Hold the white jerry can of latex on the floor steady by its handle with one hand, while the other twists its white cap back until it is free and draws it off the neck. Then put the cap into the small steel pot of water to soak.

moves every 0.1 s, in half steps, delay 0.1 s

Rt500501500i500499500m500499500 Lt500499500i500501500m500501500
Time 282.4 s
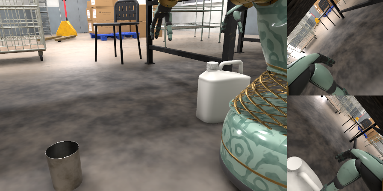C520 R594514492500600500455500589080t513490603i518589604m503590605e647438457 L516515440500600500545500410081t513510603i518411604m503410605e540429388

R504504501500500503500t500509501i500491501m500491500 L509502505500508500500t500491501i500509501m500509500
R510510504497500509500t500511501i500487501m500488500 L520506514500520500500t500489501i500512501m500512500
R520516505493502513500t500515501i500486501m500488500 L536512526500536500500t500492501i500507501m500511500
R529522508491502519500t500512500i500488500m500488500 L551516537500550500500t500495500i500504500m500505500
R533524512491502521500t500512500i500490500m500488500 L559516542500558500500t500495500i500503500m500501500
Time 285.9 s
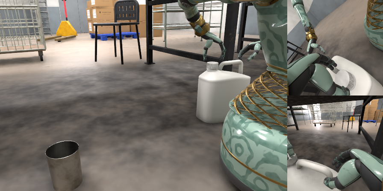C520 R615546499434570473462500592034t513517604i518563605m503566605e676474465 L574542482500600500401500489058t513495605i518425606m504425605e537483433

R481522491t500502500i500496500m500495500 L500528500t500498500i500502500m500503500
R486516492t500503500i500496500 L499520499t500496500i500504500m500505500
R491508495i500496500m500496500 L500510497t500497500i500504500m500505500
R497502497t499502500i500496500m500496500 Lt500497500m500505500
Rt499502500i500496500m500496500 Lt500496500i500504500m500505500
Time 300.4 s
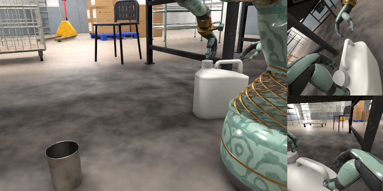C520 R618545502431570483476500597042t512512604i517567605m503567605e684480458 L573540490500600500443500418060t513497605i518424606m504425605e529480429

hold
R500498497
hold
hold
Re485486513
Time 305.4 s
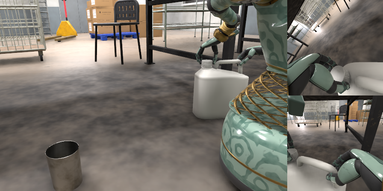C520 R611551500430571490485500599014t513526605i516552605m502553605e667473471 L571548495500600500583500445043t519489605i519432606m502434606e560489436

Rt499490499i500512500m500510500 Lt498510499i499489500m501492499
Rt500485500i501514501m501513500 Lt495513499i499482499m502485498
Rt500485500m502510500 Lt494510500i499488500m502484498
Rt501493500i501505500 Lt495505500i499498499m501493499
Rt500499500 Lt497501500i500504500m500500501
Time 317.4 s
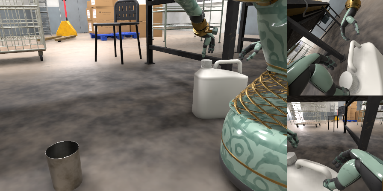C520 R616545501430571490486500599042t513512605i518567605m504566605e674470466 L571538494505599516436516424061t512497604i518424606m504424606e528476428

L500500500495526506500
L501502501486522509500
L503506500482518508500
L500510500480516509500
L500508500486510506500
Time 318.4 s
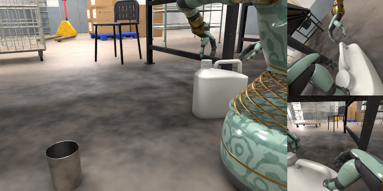C520 R616545501430571490486500599042t513512605i518567605m504566605e674470466 L571540494500600500419500441061t512497604i518424606m504424606e535486432

R494504500 L500508500t500497501i500503500m500503500
R487512502t500506499i500497500m500498500 L499516501t500493500i500502500m500502499
R480518501t500502500i500498500 L499524501t500497500m500502500
R477522498t500506499i500497500 L500528500t500495500i500502500m500501500
R480518498t500502500i500497500m500497500 L500526500t501489500i500508500m500505500
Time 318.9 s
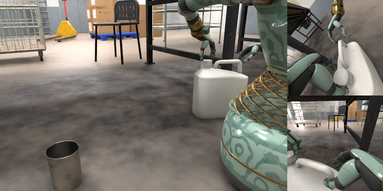C520 R612548501430571490486500599037t513515604i518565605m504565605e671471469 L571544495500600500419500441054t513493604i518426606m504426605e537488432

R484512496t500504500i500496500m500496500 L500518497t500496500i500504500
R491506497t500503500i500496500m500496500 L500508497t500496500i500504500m500505500
Rt500503500i500496500m500496500 Lt500502500i500505500m500505500
Rt500503500i500496500m500496500 Lt500502500i500500499m500505500
Rt500503500i500496500m500496500 Li500499500m500505500
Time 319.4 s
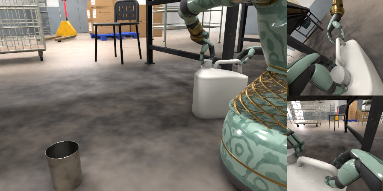C520 R610551501430571490486500599028t513519604i518560605m504560605e667473471 L571547495500600500419500441044t513489605i518432606m504433605e538490432

Rt500503500i500496500m500496500 Lt500493499i500504499m500502499
Rt500503500i500496500m500496500 Lt501484498i500510499m500504499
Rt500503500i500496500m500496500 Lt502477496i500515498m500507498
Rt500503500i500496500m500496500
Rt500503500i500496500m500496500 Lt502478495i499515497m500509498
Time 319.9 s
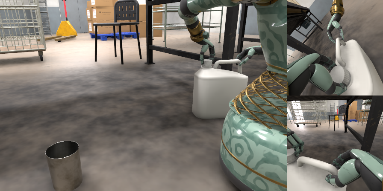C520 R610551501430571490486500599018t513523604i518554605m504554605e667473471 L570547495500600500419500441041t513487604i518433605m504434605e538491432

Rt500503500i500496500m500501500
Rt500504500i500501500m500501500 Lm500509498
hold
Rt500501500i500499500
Rt500507498i500492498m500497499 L500500497500494500500
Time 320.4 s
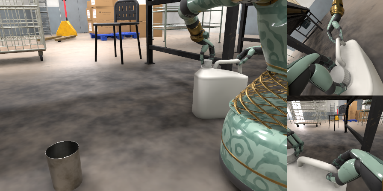C520 R610551501430571490486500599014t513527604i518554605m504554605e667473471 L571547495500600500419500441040t512487604i517434605m503434605e538490432

Rt501515495i499487496m500494498 L500500497500486500500
Rt502520492i499485495m500492497 L500498497501474501500
L500498497501462501500
Ri499486495 L500498497500448500500e492462500
L501498499501438499500
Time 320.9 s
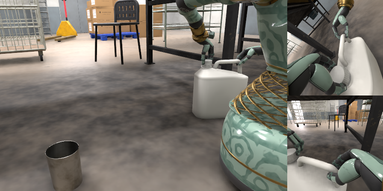C520 R609551501430571490486500599009t513529604i518550605m504552605e667473471 L571547495499600500435499424040t512487604i517434605m503434605e535486432

Rm500493498 L503500497501438499500
L501500496500440497500e575426516
L498500496499442499500e585442512
L498500496499442499500e560474507
L500498497501440499500e526500505
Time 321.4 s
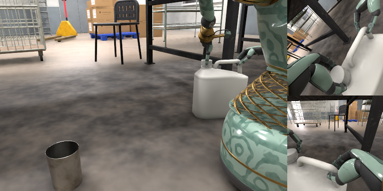C520 R610551501430571490486500599009t513529604i517550605m503552605e667473471 L571547495499600500484500401040t512487604i517434605m503434605e548468434

L500498497501436499500e507518507
L500498497501432499500e507530510
L500498497500430500500e510540510
L500498497500432500500e516546509
L500498497500432500500e527552509
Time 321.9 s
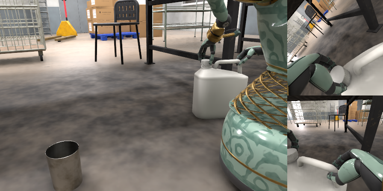C520 R609551501430571490486500599009t513529604i517550605m503552605e667473471 L571547495500600500538500408040t512487604i517434605m503435605e552472435

L500498497500436500500
L500500497500446500500e538544503
L500498497501462499500e521550501
L497496497500480500500
L497492497
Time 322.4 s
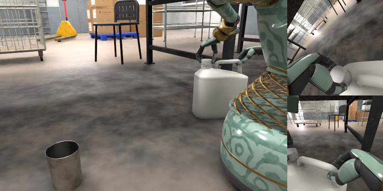C520 R609551501430571490486500599009t513529604i517550605m503552605e667474471 L571547495500600500581500441040t513487604i517434605m503435605e559484437

L500484497
L500476497
L500470497
Rt501512496i500491497m500496498 L499466499
Rt500503499i500498499m500499499 L499466499500502500500
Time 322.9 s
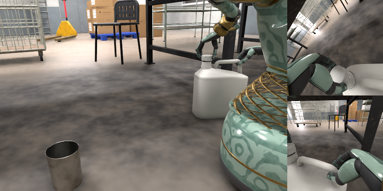C520 R609551501430571490486500599009t513529604i517550605m503552605e667474471 L571541495500600500581500442040t513487604i517434605m503435605e559482437

R503496500t500499500i500501500m500501500 L500470497500504500500
R504496498t500498500i500502500m500502500 L500476497500506500500
R504494498t500497500i500503500m500503500 L499482499501506499500
R507492498t500495500i500505500m500505500 L500486497501504499500
R511488500t500485500i500515499m500513500 L500488497500502500500t500478495i500515498m501508498
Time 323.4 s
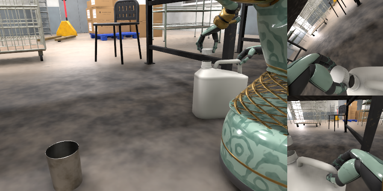C520 R610550501430571490486500599017t512525604i517554606m503555605e668473471 L571534495500600500579500438040t513487604i517434605m503435605e557476436

R516482501t500487500m500511500
R518478501t500491500i500509500
R517480502i501502500
R514484502
R508492500
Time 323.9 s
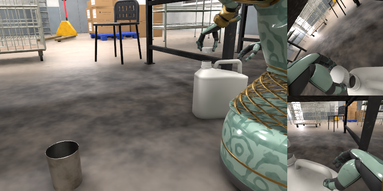C520 R615546502430571490486500599042t512512604i517567605m503567605e673470467 L571533495500600500578500438040t512487604i518434605m504435605e556475436

hold
hold
R504488498 L481498482500498500500
R508476500 L459496462501494501500e447482494
R516462501 L437500441501488501500e423480485
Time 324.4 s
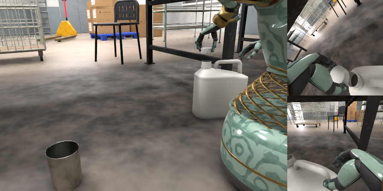C520 R616544502430571490486500599042t512512604i518567605m503567605e674469466 L568533493500600500579500439040t512487604i518434605m504435605e554474436

R521454501 L422506429501484501500e416478476
R524450501 L414510422499484501500e416482467
R526448502e516466468 L411512419499484501500t503478495
R523454502e494456480 L411514419500482503500
R517464500e481456491 L411514419500482503500
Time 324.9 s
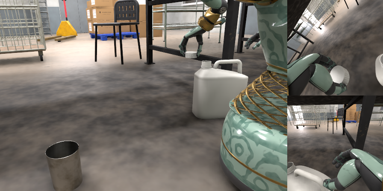C520 R622532502430571490486500599042t512512604i518567605m503567605e680462457 L549535476499600501586502449040t512487604i518434605m504435605e532468428

R508480500 L413516421499484501500
L413518421497484503500
L413518421499482504500
L413518421500482503500
R500498497 L411520422500482503500e448514421
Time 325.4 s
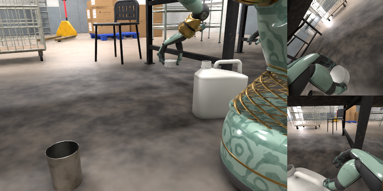C520 R624527503430571490486500599042t512512604i518567605m503567605e678456456 L523540452497600501593504464040t513487604i518434605m504435605e514467412

L411522422499484504500
L413524421497484503500
L413524421500482503500
L411524422500482503500
L411524422499484504500
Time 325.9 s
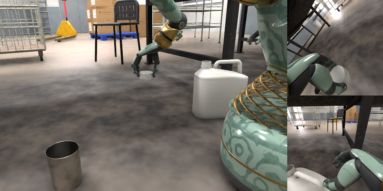C520 R624527503430571490486500599042t512512604i518567605m503567605e678456456 L499546431496600501598505479040t513487604i518434605m504435605e502471388

L411526422499484504500
L411528422500484503500e510548405
L411530422500484503500
L413532421499482504500
L414534422499482504500
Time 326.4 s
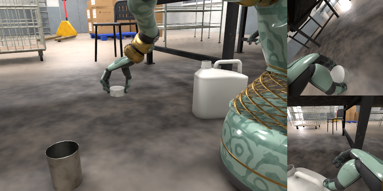C520 R624527503430571490486500599042t512512604i518567605m503567605e678456456 L476553411494600501600506494040t513487604i518434605m504435605e503483362

L414536422499484504500
L414540422499484504500
L416542423499484504500
Re499498501 L419544429499488504500e470462576
Re499498501 L425544437499492504500e474490588
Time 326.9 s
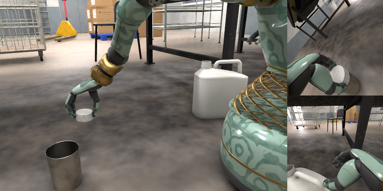C520 R624527503430571490486500599042t512512604i518567605m503567605e678456456 L454565391492600500599508509040t513487604i518434605m504435605e505486358

L442542454
L457536470
L476524485
L491510495
hold
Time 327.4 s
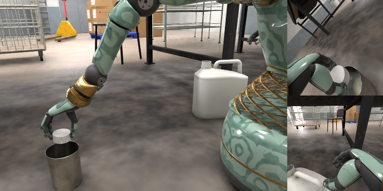C520 R624527503430571490486500599042t512512604i518567605m503567605e678456456 L442574382492600499599508511040t513487604i518434605m504435605e501490374

hold
hold
hold
L501498501
R501502501
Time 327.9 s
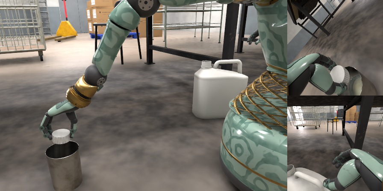C520 R624527503430571490486500599042t512512604i518567605m503567605e678456456 L442574381491600499599509511040t513487604i518434605m504435605e501490374

L501498501
hold
hold
L501512499
L500526497
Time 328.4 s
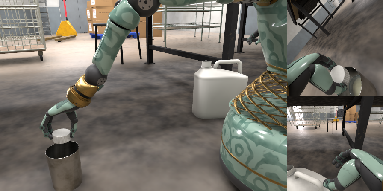C520 R624527503430571490486500599042t512512604i518567605m503567605e678456456 L442575382491600499599509511040t513487604i518434605m504435605e501490374

L498536496
L500542497
L500538497
L501528499
L503514500
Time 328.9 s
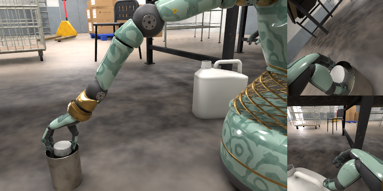C520 R624527503430571490486500599042t512512604i518567605m503567605e678456456 L442585381491600499599509511040t513487604i518434605m504435605e504501379

hold
hold
L500498500
hold
hold
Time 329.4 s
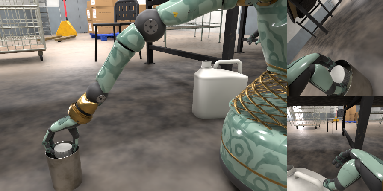C520 R624527503430571490486500599042t512512604i518567605m503567605e678456456 L442586381491600499599509511040t513487604i518434605m504435605e505504380

Lt501483497i499512498m500506499
Lt500494500i500504500m500502500
Lt500501500i500499500m500499500
Lt500502500i500498500m500498500
Lt500503500i500496500m500496500
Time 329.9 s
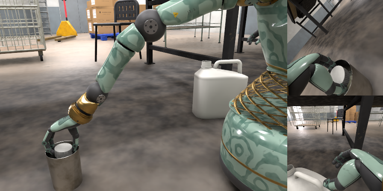C520 R624527503430571490486500599042t512512604i518567605m503567605e678456456 L442586381491600499599509511043t513489605i518433605m503434605e505504380

Lt500504500i500496500m500496500
Lt500504500i500496500m500496500
Lt500504500i500499500m500498500
hold
Lt500504500
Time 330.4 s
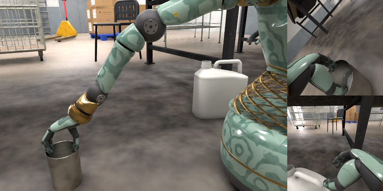C520 R624527503430571490486500599042t512512604i518567605m503567605e678456456 L442586381491600499599509511049t512491605i518428605m503430605e505504380

hold
L503498500t501504500m500498500
L503494500
L500486500
L500476500t501504499
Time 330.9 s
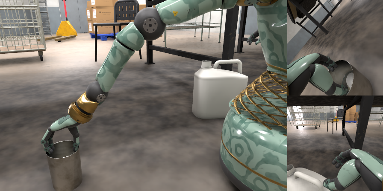C520 R624527503430571490486500599042t512512604i518567605m503567605e678456456 L442585381491600499599509511051t513493605i518429605m503429605e504503379

L501460499
L500440497t500502500m500501500e488438461
L500422497t500498500e494434437
L501416499e508446419
L503430500
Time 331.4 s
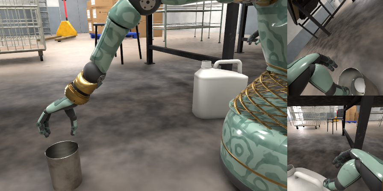C520 R624527503430571490486500599042t512512604i518567605m503567605e678456456 L441570381491600499599509511053t513495604i518429605m503429605e502489370

L501448501
L501472501t499499500
hold
hold
hold
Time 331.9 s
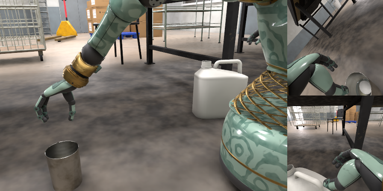C520 R624527503430571490486500599042t512512604i518567605m503567605e678456456 L442561381491600499599509511051t513493604i518429605m503429605e505486358

hold
hold
hold
hold
hold
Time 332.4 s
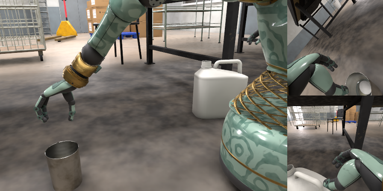C520 R624527503430571490486500599042t512512604i518567605m503567605e678456456 L442561381491600499599509511051t513493604i518429605m503429605e505486358

hold
hold
hold
hold
hold
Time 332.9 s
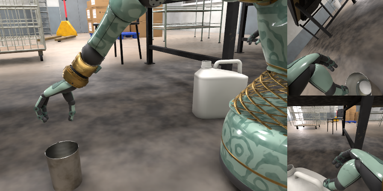C520 R624527503430571490486500599042t512512604i518567605m503567605e678456456 L442561381491600499599509511051t513493604i518429605m503429605e505486358

hold
hold
hold
hold
hold
